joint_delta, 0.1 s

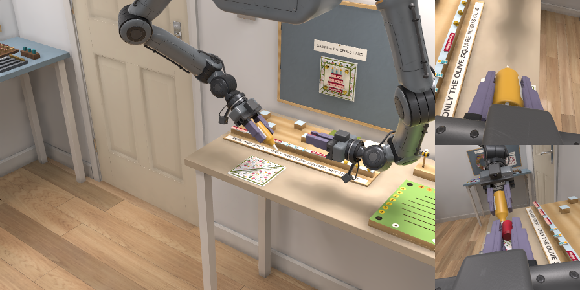R joints -9 26 -38 67 -64 38 -32, 154 -30 161, 0 100 0, 100 0 0, 15. L joints -29 40 -24 100 -48 -2 -15, 132 128 130, 0 -78 -63, -100 0 0, 35. Torso joints 772. Base. Camera -1146 -764 963, 67 57 -48, 63 -77 -4

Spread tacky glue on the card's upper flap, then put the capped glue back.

R500500500500500500500485 L473508499559541363518490 B500500500
